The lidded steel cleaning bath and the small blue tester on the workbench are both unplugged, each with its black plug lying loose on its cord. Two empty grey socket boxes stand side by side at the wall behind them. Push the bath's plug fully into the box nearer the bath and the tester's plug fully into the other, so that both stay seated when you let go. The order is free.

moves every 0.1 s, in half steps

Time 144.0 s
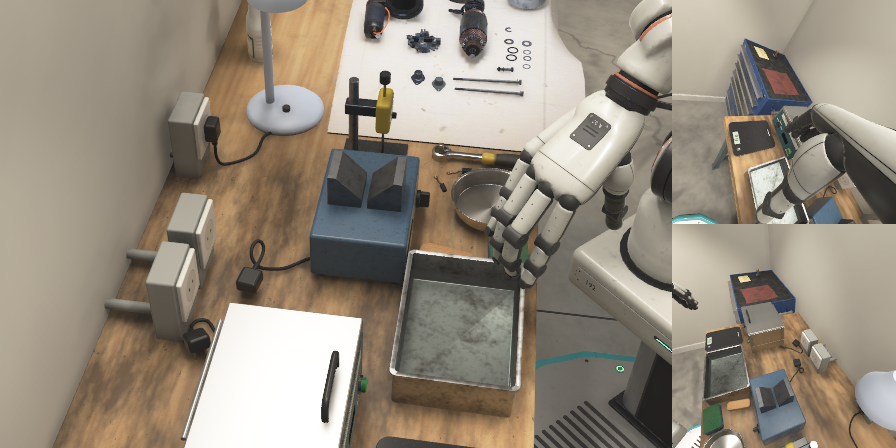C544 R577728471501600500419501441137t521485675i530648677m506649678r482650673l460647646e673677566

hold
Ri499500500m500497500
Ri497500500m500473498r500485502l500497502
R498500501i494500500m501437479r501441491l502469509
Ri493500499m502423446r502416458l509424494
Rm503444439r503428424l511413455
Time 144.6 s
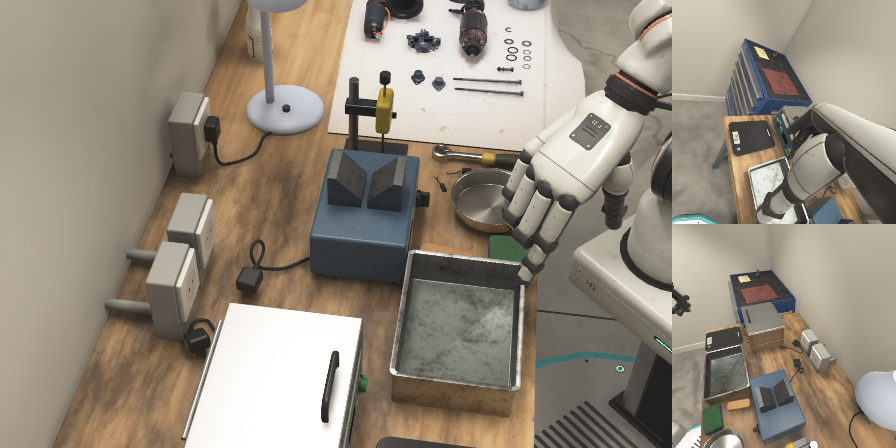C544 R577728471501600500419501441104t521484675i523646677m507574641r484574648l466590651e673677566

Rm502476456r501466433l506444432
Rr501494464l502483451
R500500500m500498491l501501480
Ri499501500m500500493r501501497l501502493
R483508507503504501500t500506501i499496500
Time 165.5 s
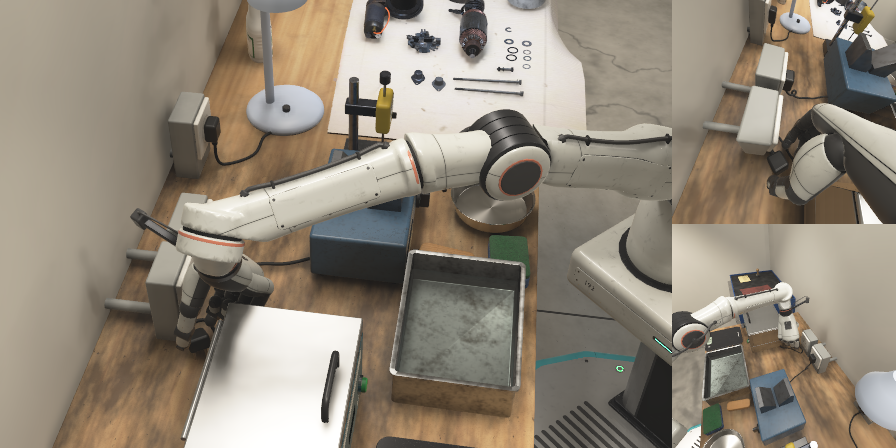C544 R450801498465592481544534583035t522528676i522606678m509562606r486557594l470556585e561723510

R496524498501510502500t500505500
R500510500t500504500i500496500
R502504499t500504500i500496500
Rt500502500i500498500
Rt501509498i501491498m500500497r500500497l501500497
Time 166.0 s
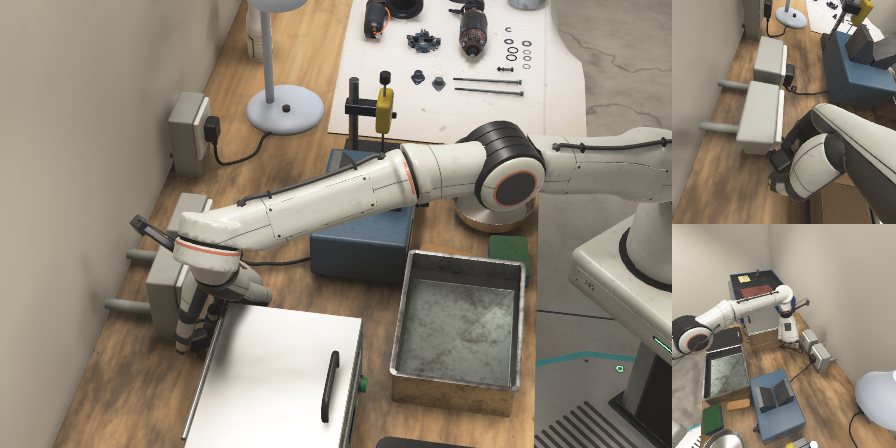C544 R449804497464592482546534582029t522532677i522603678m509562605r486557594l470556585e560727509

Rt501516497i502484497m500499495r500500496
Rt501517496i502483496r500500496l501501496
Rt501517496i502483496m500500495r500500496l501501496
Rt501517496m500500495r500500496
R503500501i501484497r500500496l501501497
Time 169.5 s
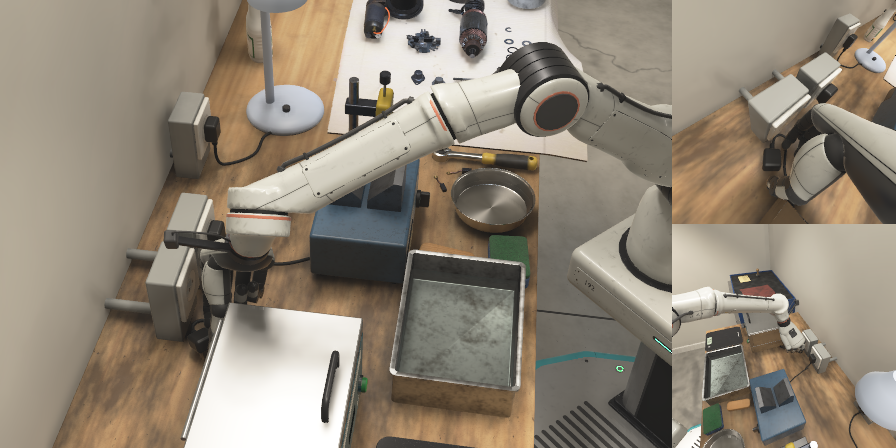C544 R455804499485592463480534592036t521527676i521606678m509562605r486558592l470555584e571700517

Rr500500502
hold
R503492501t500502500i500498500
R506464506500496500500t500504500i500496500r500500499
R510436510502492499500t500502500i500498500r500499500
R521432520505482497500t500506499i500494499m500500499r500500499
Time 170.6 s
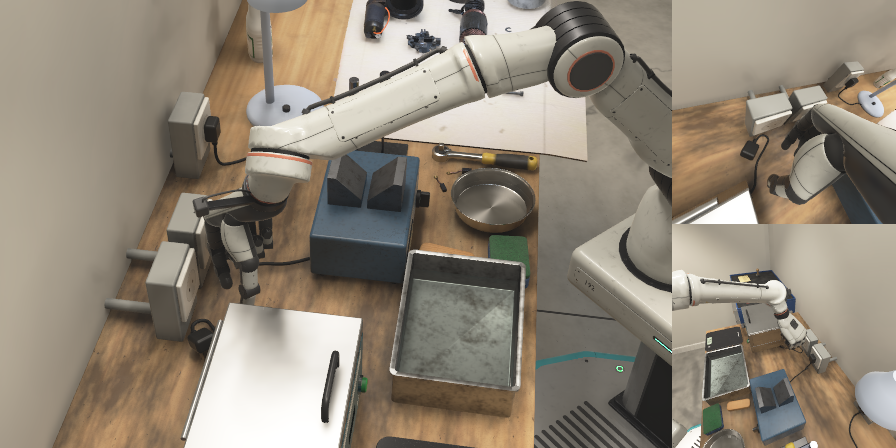C544 R465785505504595469448529580033t521529676i522604678m509562606r486557594l470555584e582688522

R519474494506464494500
R515476489506462494500
R510478490505462497500
R507480487505464497500
R504482486505464497500
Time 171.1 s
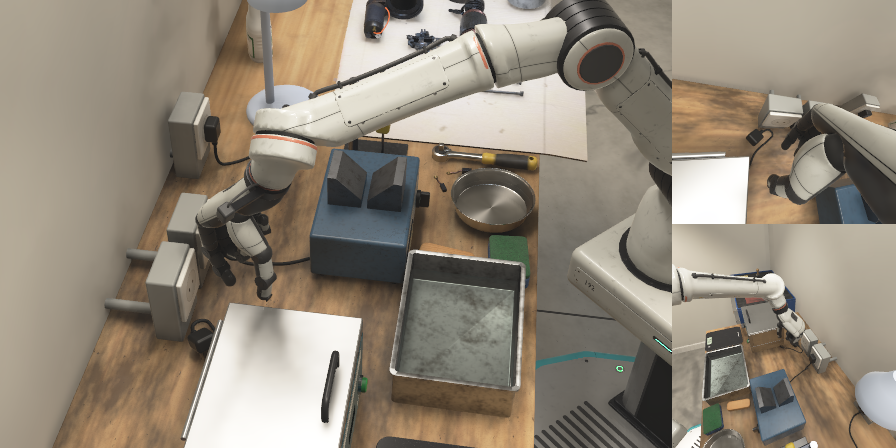C544 R469780503518596479424528559033t521529676i522604678m509562606r486557594l470555584e584686522

R500484484505462497500
R498488485503464498500
R498488485503464498500
R497490486503464498500
R494490485504464500500
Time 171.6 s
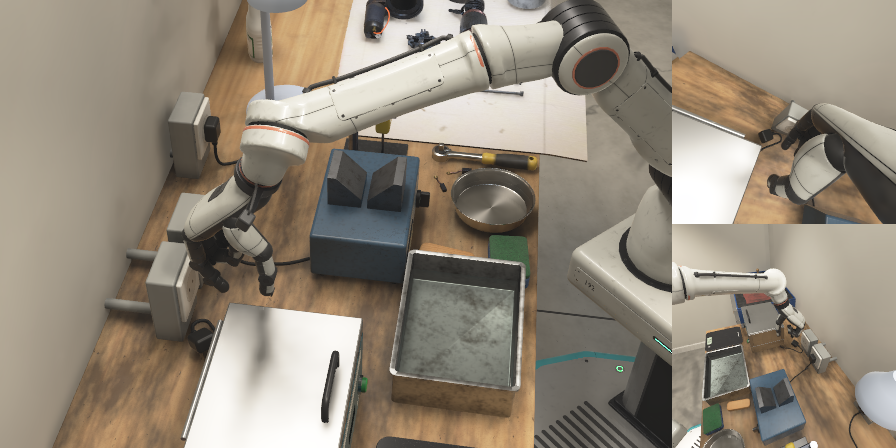C544 R468777499526596490410528533033t521529676i522604678m509562606r486557594l470555584e583687522

R494494485504464500500
R491494484504462500500
R490498487504462500500
R489500488503464501500
R486502487503464501500
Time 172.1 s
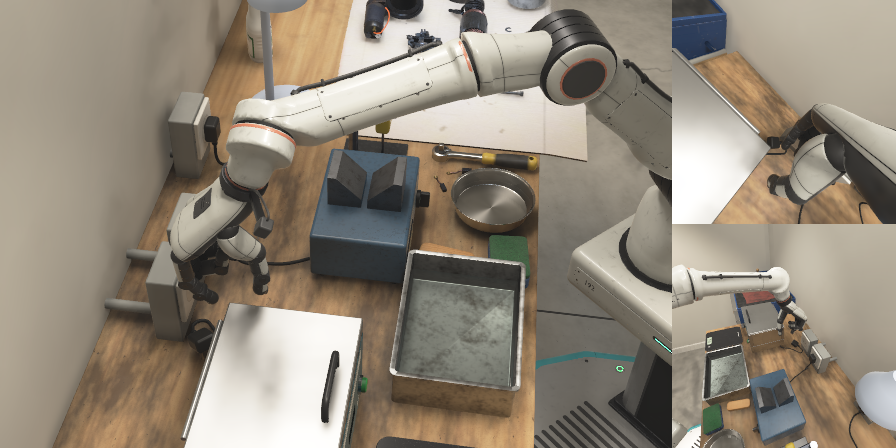C544 R465777496528596504404528500033t521529676i522604678m509562606r486557594l470555584e579690521

R487504489503464501500
R487506489503464501500
R485506490503462501500
R486508492503462501500
R486510492503464501500
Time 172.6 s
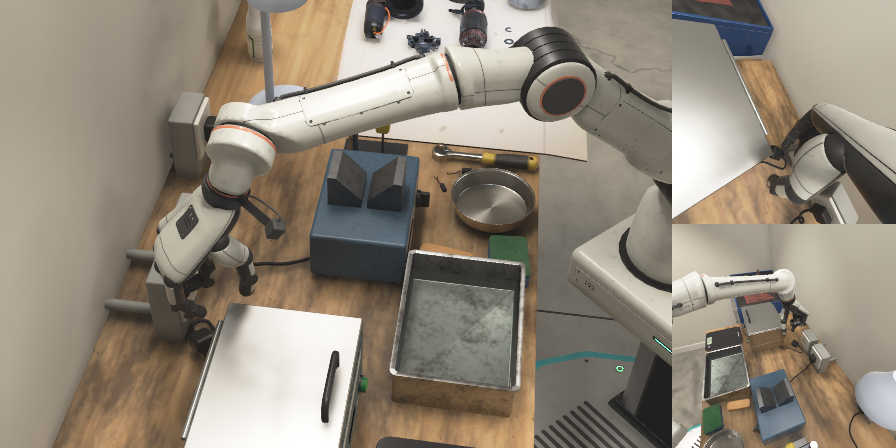C544 R460779494523595519411529463033t521529676i522604678m509562606r486557594l470555584e574696520

R486512492503464501500
R487514493503464501500
R488516495503464501500
R487516498504462502500
R488520500502464503500
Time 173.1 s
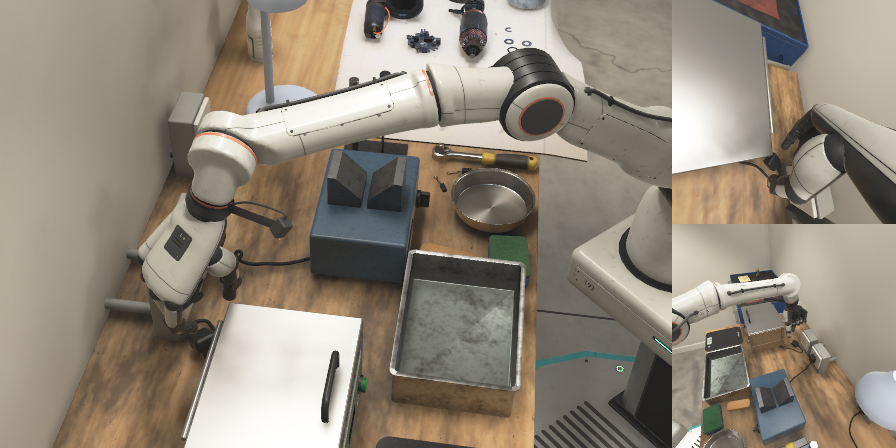C544 R455784493513595529430530436033t521529676i522604678m509562606r486557594l470555584e568704520

R489522501501464502500
R489524504501466502500
R489528504501472502500
R494532506501480502500
R498530504500488500500
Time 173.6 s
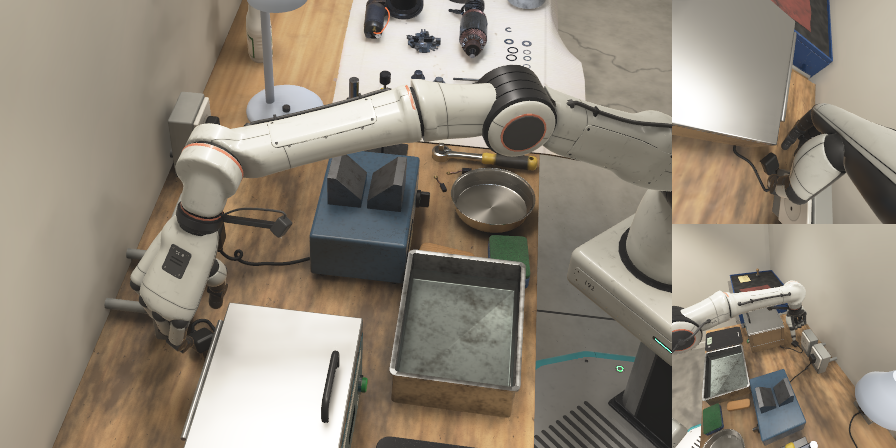C544 R452792494504594533448530420033t521529676i522604678m509562606r486557594l470555584e563712520

R501518502500494500500
hold
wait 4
R503498501
hold
hold
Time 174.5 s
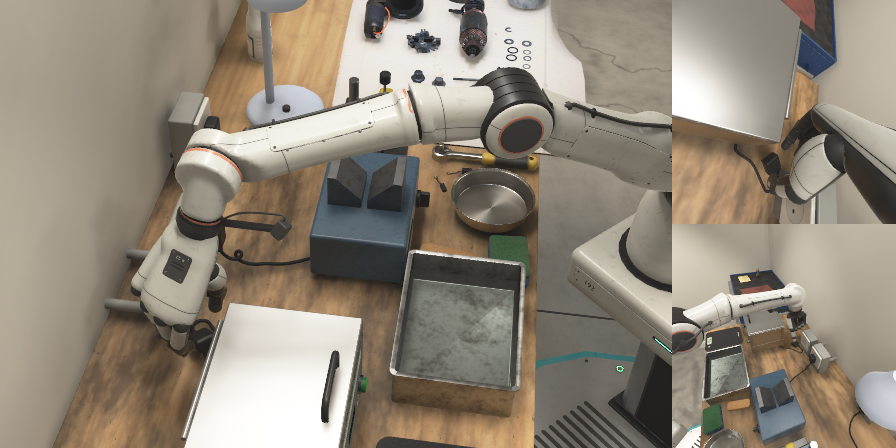C544 R451794494504594533450530419033t521529676i522604678m509562606r486557594l470555584e563713521

R502512503498500505500t500502500i500499500m500500499
R501526506496500509500t500507499i500494499m500500497r500500498l500500498
R499532507496498509500t500503500i500498500m500500499r499500500l500500501
R499532507497498506500t500499500i500501500m500500501l500500501
R501530506r500500501
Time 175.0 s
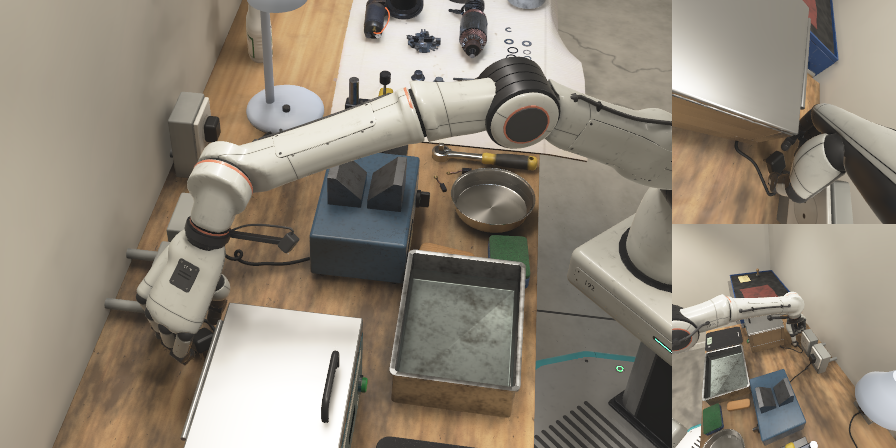C544 R451801495498595530449525418030t522531676i522603678m509562605r485557594l469555585e564709522

R502524503
R503514501
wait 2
Rt500503500i500499500
R503498501t500505500i500496500
hold
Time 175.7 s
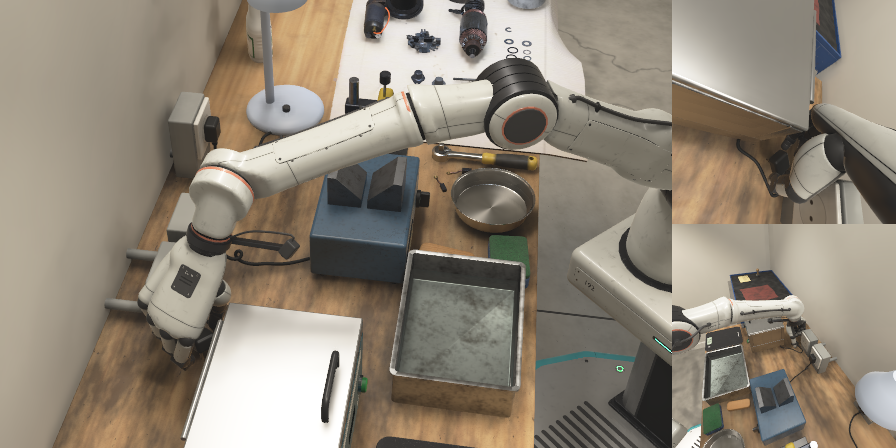C544 R451804495498595530449525418029t522532676i522603678m509562606r486557594l470555585e564710522

Rt500504500i500496500
Rt500503500i500496500
Rt500503500
Rt499503500i499496500
Rt500502500i500497500
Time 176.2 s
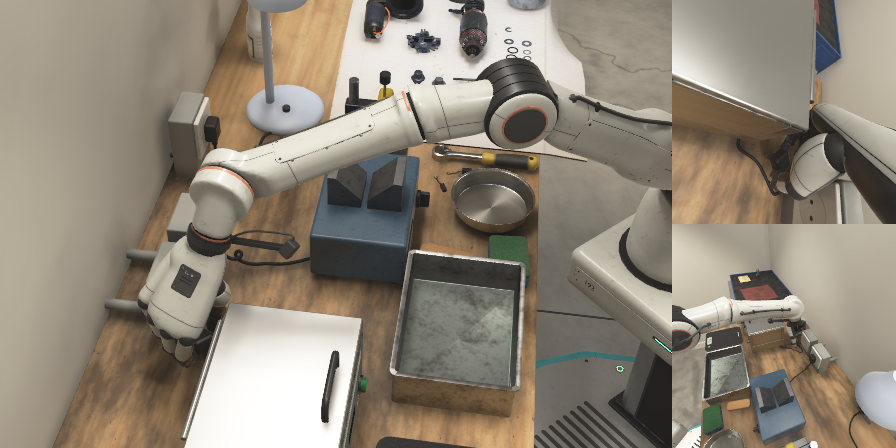C544 R451804495498595530449525418022t521536677i521598678m509562606r486557594l470555585e564710522

Rt501512497i501487497m500500496r500500497l501501497
Rt502522494i503478494m500499495r500500496l501501496
Rt502526493i503475493r500500496
Rt503526493i504475493m500500495r500500496l501501496
Rm500500495r500500496
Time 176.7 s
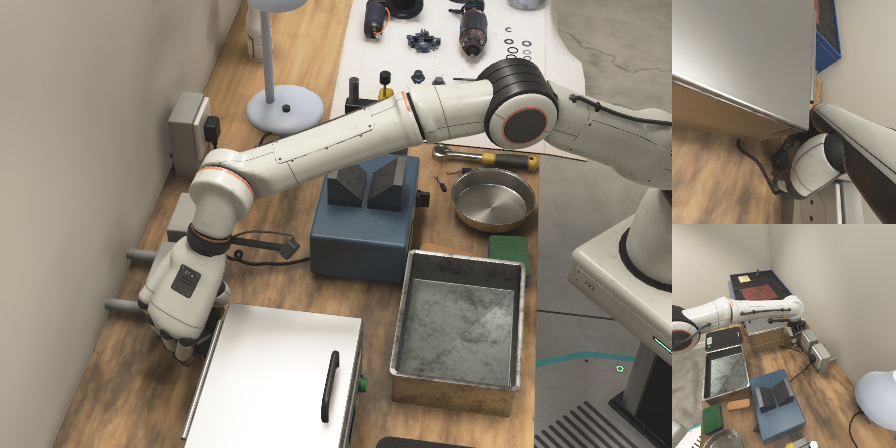C544 R451804495498595530449525418017t520540676i522595678m509561599r486557589l470557580e564710522

Ri503475492r500500496l501501497
Rm500500496r500501496l500501497
Rm500500496r500501496l500500497
Rm500500496r499501496l500501497
Rt505525493m500501496r499501496l500501497
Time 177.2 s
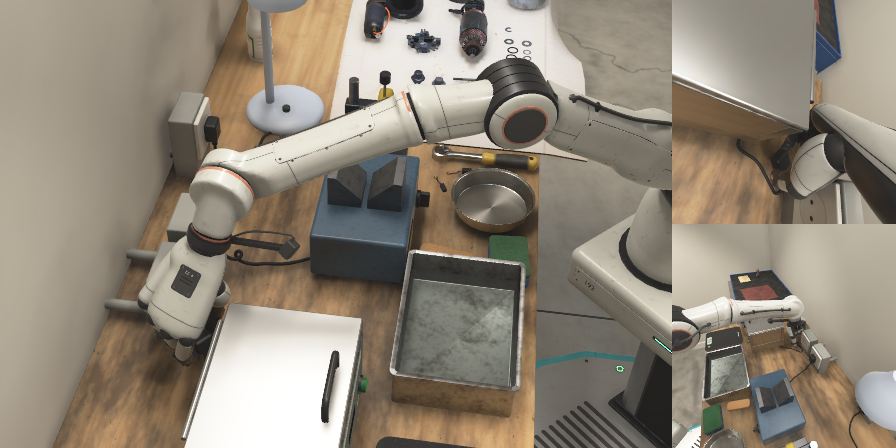C544 R451804495498595530449525418017t520540676i521595677m509561592r486558583l470558575e564710522

hold
R503492501t505530490i505470490m500502498r500502498l500501498
R503472498501504502500t505538486i506463486
R507446496502510503500t506539486i507462486r500502499
R513430495502520508500t506539486i507461485m500501499
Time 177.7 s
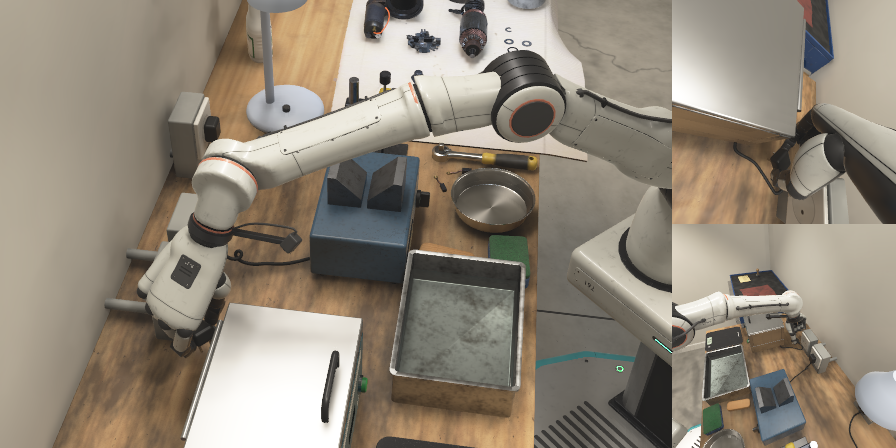C544 R451797495498595531444524421017t520541676i522595678m509563590r486560580l469560572e566707522

R520430498503528510500
R523440503503532510500
R524454510503534510500
R524468514500536509500
R522476515498536508500
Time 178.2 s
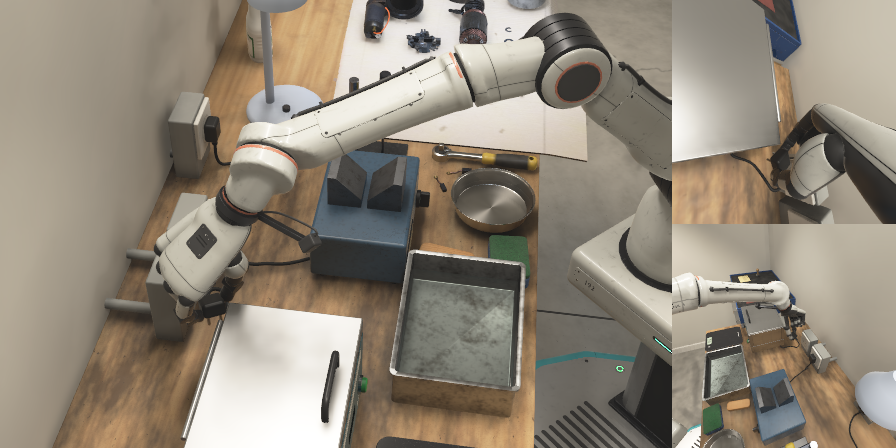C544 R457785497500595532419519444018t520540676i521595677m509564589r486560580l469560572e578692521

R521482513495534507500
R520488512495532507500
R519490510495532507500
R518492508494532506500
R517492509494532506500
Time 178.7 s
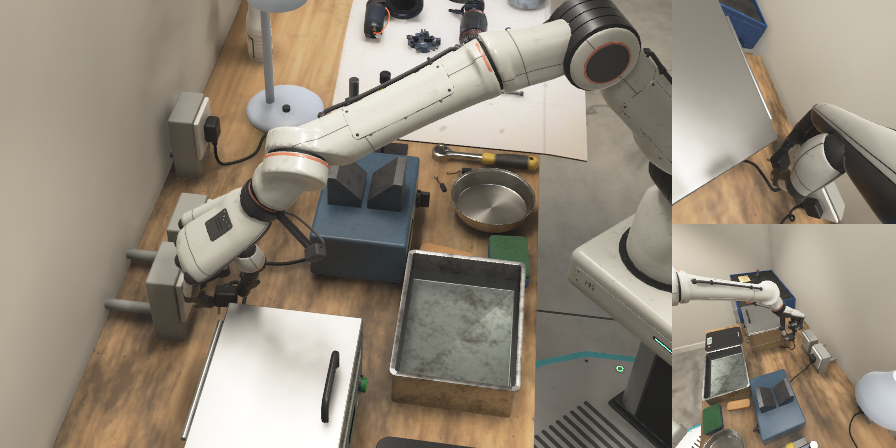C544 R462782500502597525405510471018t520540676i521595677m509564589r486560580l469560572e586685521

R514492508493532508500
R513494507493532508500
R512494505492530507500
R510494506491530508500
R507494508492532509500
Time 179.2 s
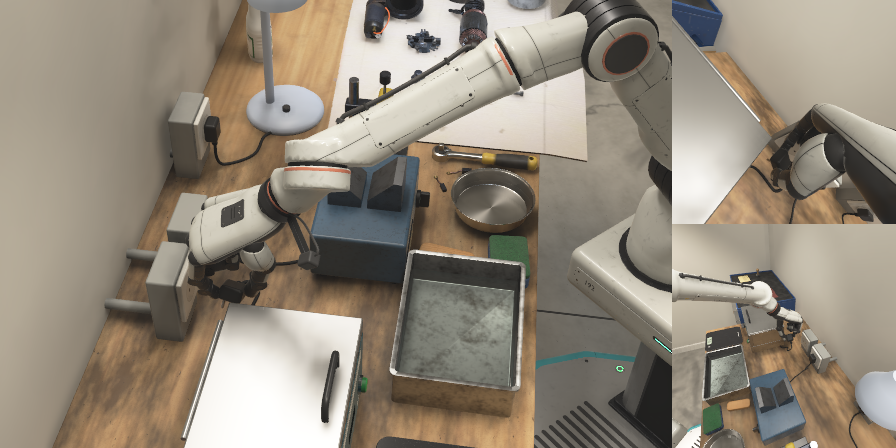C544 R464781501501599516400501500018t520540676i522595677m509564589r486560580l469560572e591681521

R506496510492532509500
R505496509490532510500
R505496509491532512500
R505496509491532512500
R502498508489530513500t508539485r499501499
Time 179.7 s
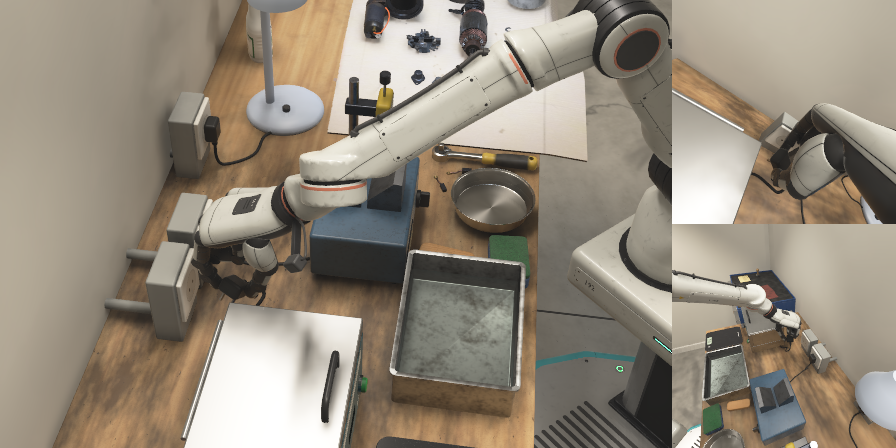C544 R465781503493600507405491531018t520540676i522595677m509564589r486561580l469560572e593679520

R501498511489532513500
R501500511489532513500
R500500509490532515500
R500502509488532516500
R500502509488532516500
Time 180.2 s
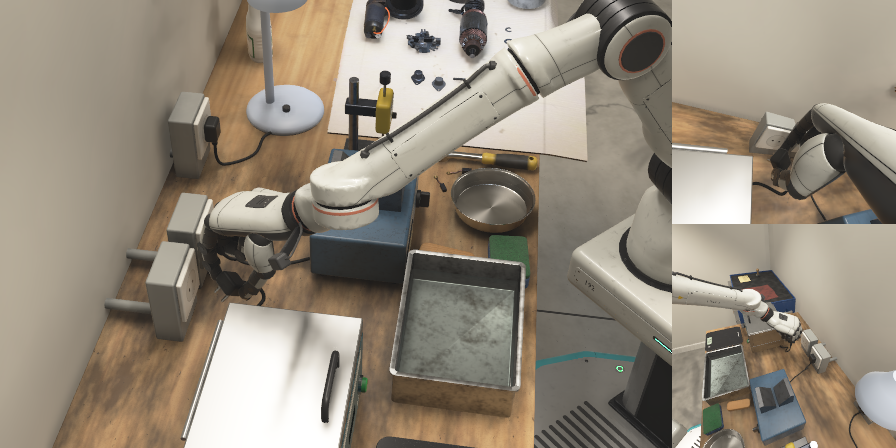C544 R464782505480598500421484559017t520541676i522595677m509564589r485561579l469560572e594679519

R500502509489530518500
R500504509488530519500
R500504509488530519500
R498506508488530520500
R499508507488530520500t510539486
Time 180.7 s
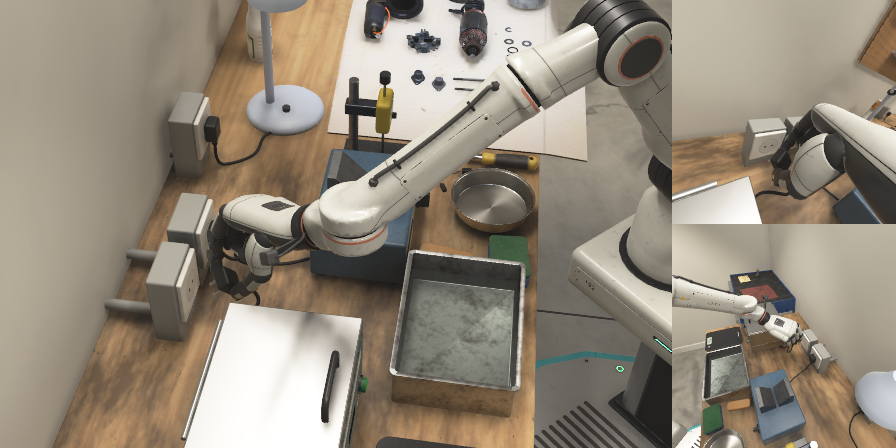C544 R462783508462593498444479580017t518541675i522595677m509564589r485561579l469560572e593680517

R499508507488528520500
R498506508487528521500
R497508506488528523500
R497510502488528523500
R496510500488526523500t512539485
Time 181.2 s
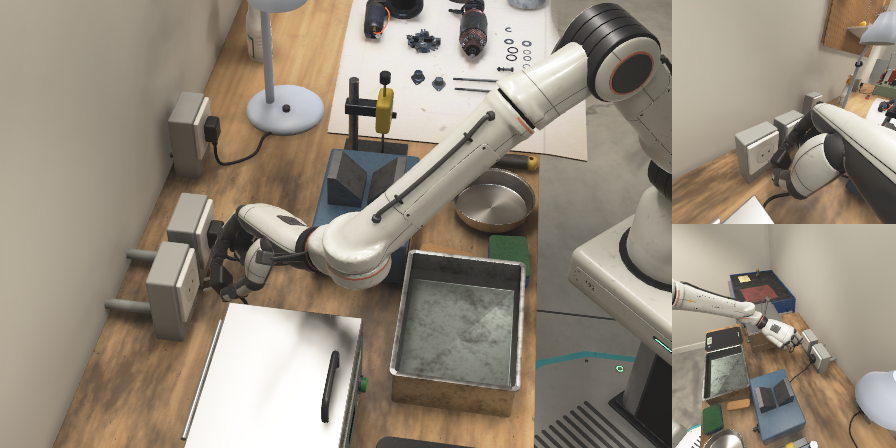C544 R460785509443582500471480594017t518541676i522595677m509564589r485561579l469560572e590683513

R497508502489524522500
R497506502490520519500
R497506499493514516500
R500504500494510510500
R500500500
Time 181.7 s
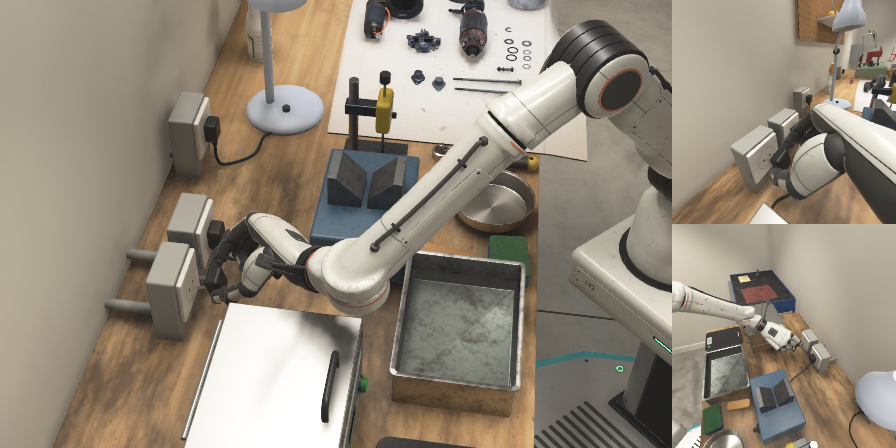C544 R458786510432574504487483598017t520541676i522595677m509564589r485561579l469560572e586687510

hold
hold
hold
R503498501
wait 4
R499506503493500508500
R496514505486500515500
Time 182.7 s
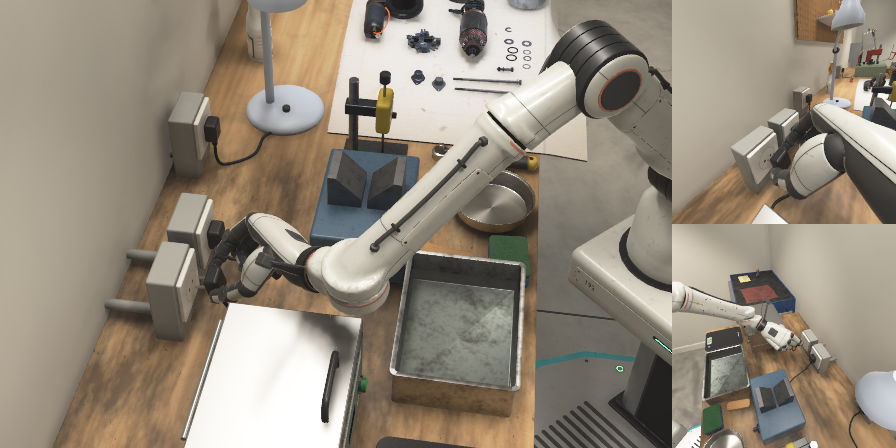C544 R457786510431572503488485598017t520541676i522595677m509564589r485561579l469560572e586688510

R491514505488500511500t511539485
R490504503
R494498501498500501500
hold
hold
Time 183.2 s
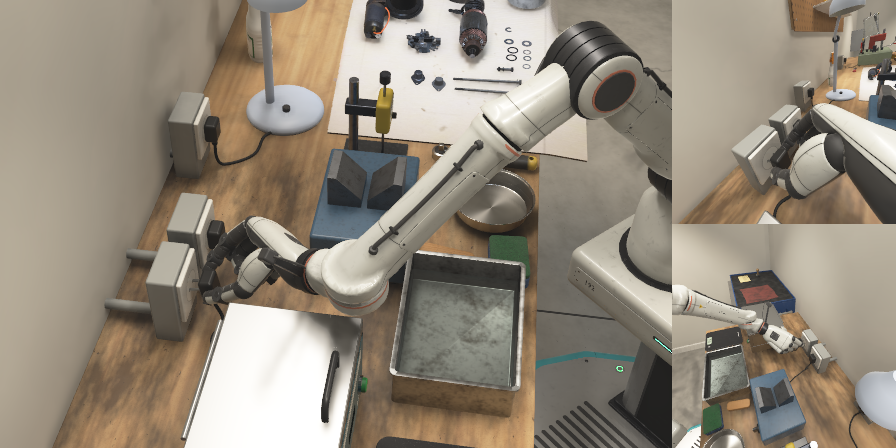C544 R455788510427569499488489599017t522541676i522594677m509564589r485561579l469560572e585688511

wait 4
R500498500
R498498501
R497498502
R497500502
R497502502
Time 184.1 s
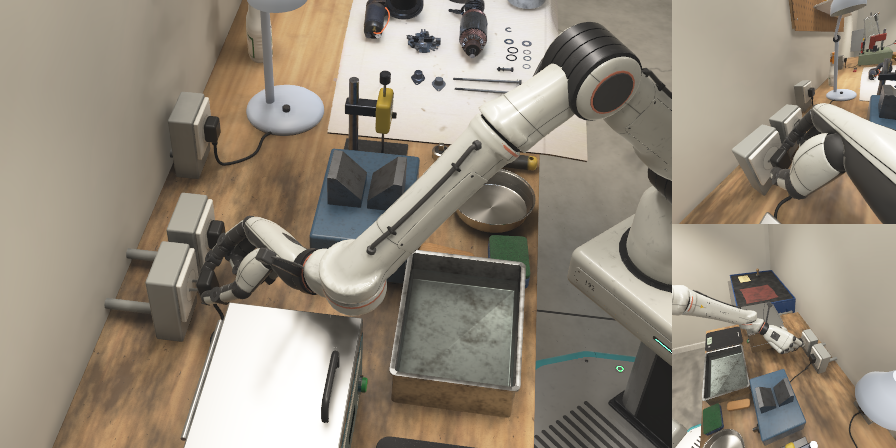C544 R454789511428569499488489599017t523541676i522594677m509564589r485561579l469560572e584689511

R497502502
R497500499
R496504500500502500500
R495508498506504499500
R495510498510504497500
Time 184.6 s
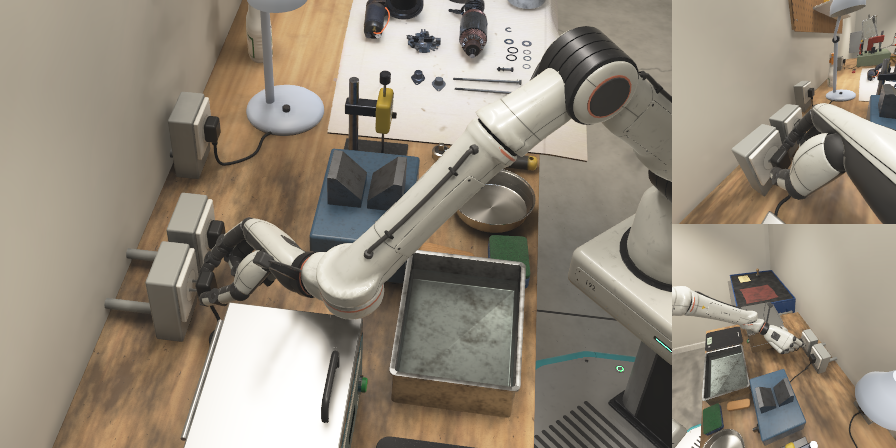C544 R454790511428569502490487599017t523541676i522594677m509564589r485561579l469560572e583691510

R495510498t508538486
R496506500502500499500
R498504501500500504500
R498502501498500508500
R498500501
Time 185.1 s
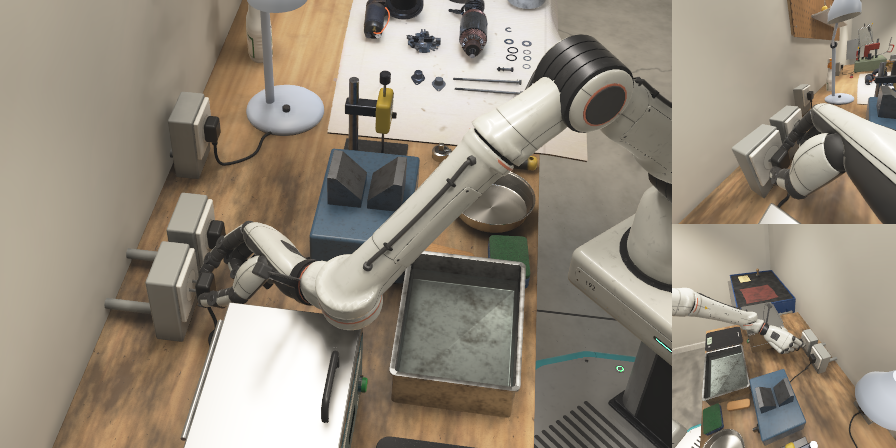C544 R454790511427568505491484598017t524541676i522594677m509564589r485561579l469560572e582692509

hold
hold
R494500501t507543482i507457482
R488498502t507547479i508453479
R486498503t507548479i508452478
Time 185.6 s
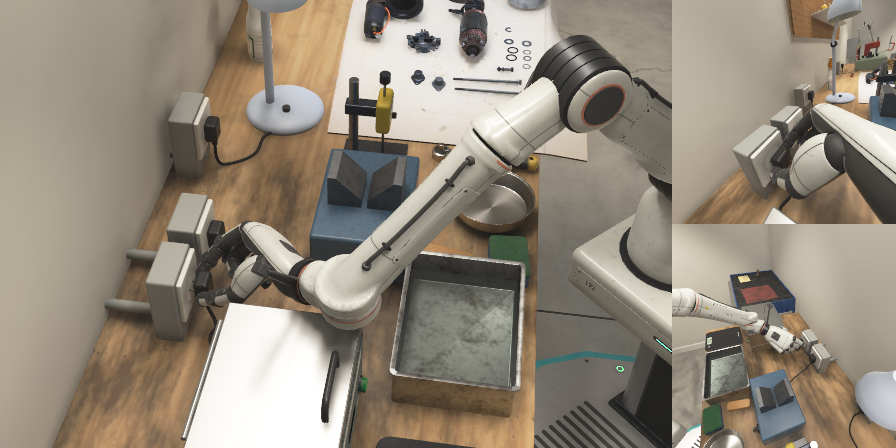C544 R453790511426567504491484598016t523542675i523594677m509564589r485561579l469560572e581692509

R485498502
R482500501
R480500502t506548479
hold
R482500501
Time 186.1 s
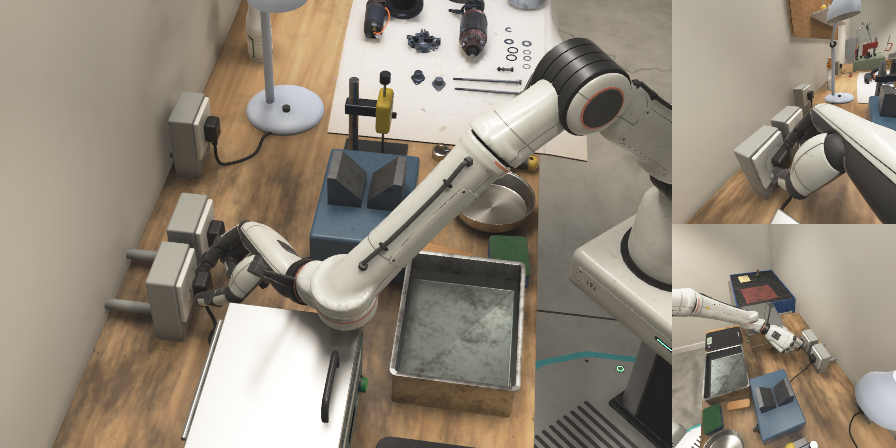C544 R452790511426567505493484599016t521542675i521594677m509564589r485561579l469560572e581693508

R491500500
R500500500
R501500502
hold
hold
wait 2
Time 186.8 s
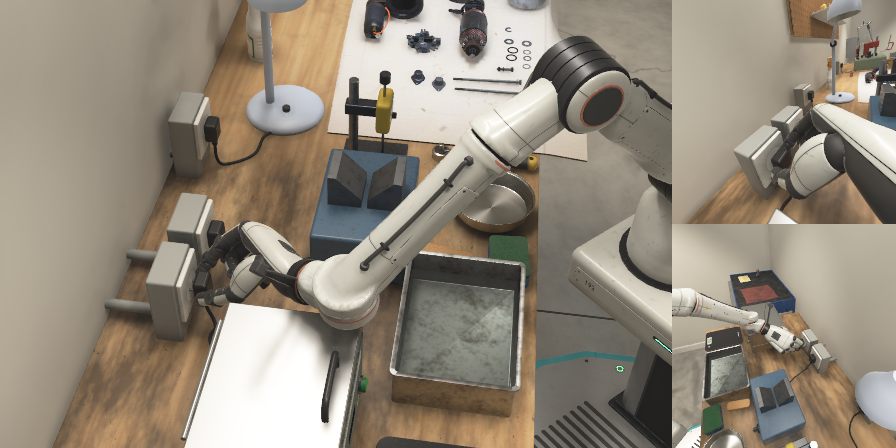C544 R452790511426567504492485598016t521542675i521594677m509564589r485561579l469560572e581692509

R501498502500500500500
hold
hold
hold
R503498501500500500500
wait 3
Rt504535487i506464487
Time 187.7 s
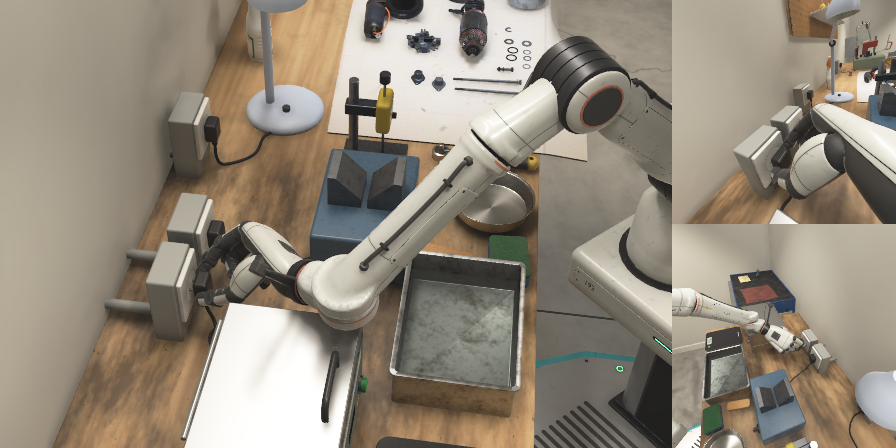C544 R452790511426567505493485599016t521542675i522594677m509564589r485561579l469560572e581692509

Rt501510498i501489498
Rt500499500i500501500r501500500l499500500
Ri498501500
Rt500499500i500502500
Rt500498500i500502500
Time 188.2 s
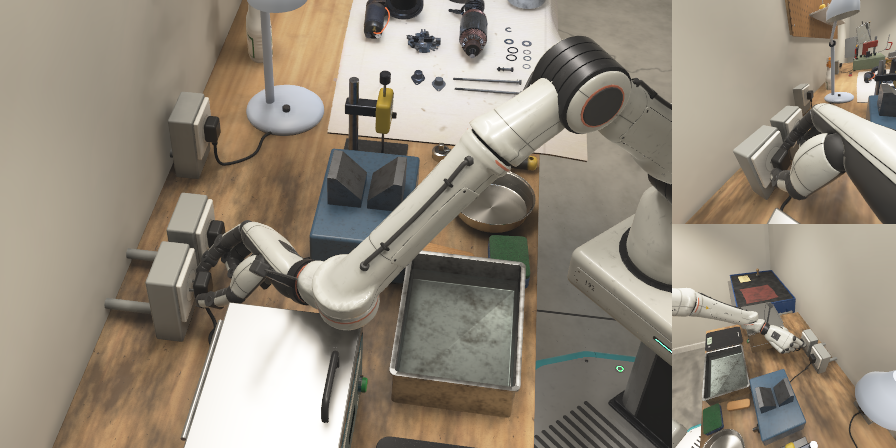C544 R453790511426567505493485599020t521539676i522597678m509564589r486561579l468560572e581692509

Rt500493500i500506500m500499503r500499502l501500502
Rt500492500i500508500m500498509r499499505l502496504
Ri500509500m500497511r499498505l501498504
Rt500498501i500508501m499498510r500497509l501498507
R504498502t500498501i500509501m499500507r500498507
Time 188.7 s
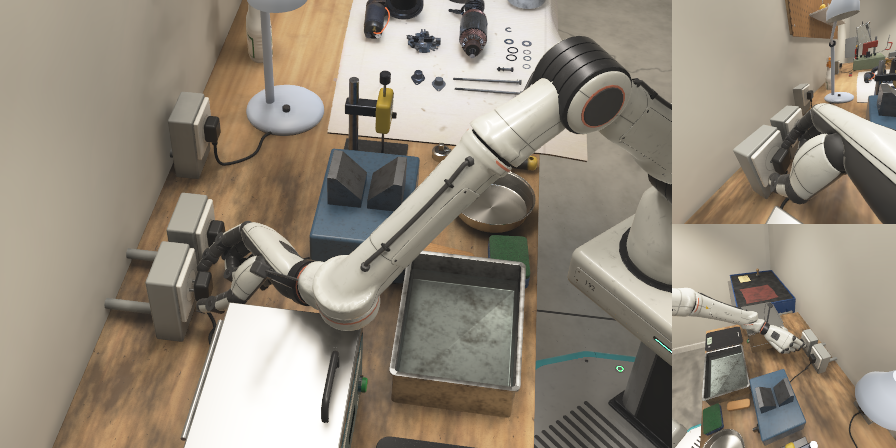C544 R453790511426567505492485599029t521532676i521603677m509561601r486558588l469557579e581692508

R518500499500496500500i500509501m500501505r500500505l501500504
R533500497i500507501r500500503l501500502
R545498495i500498500r500500503l500500502
R544496493499498498500t500504500m500500501r500499503l501499503
R527494491492492493500t500506500i500491500
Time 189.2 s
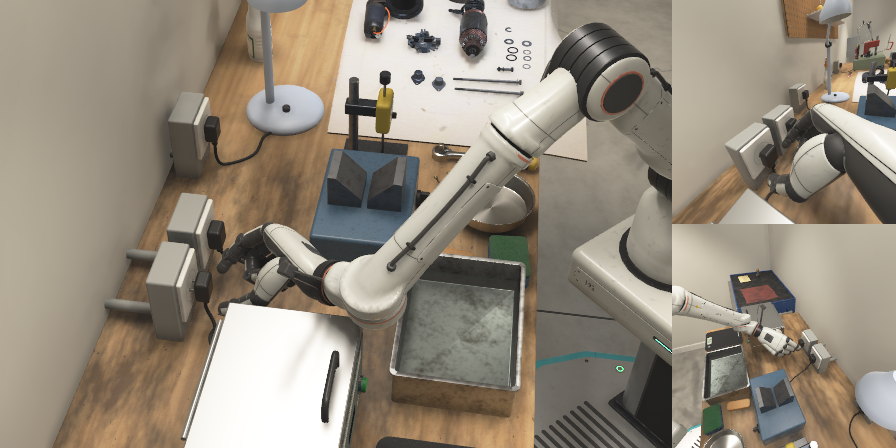C544 R462790509426568502489486598032t521532677i521608678m509562605r486557593l470556584e586688509

R512494489482486489500i500488500
R502490487477484488500t500504500i500488500
R498488488479484487500t500503500i500494500
R494488490482484489500t500501500
R493492495486488492500t501512497i501489497m500500498r500501498l500500498
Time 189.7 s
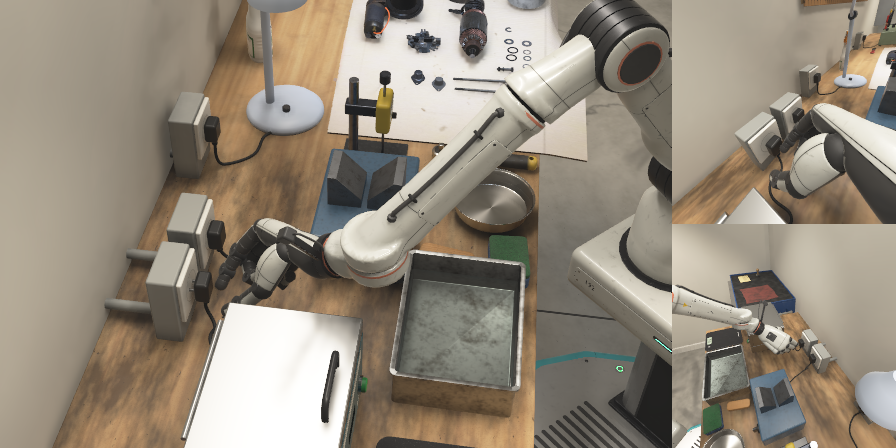C544 R462788504434573479475505597020t521538677i522596678m509562605r486557594l470556584e592681515

R488496500493494495500t500501500i499497500m499500500r500501500l500500501
R483496503t501508498i501491498m500500498r500500498l500500499
R482498505t500495501i499504501m500500501r500500501l500500501
R481498506
R481496506i499508502r500500501
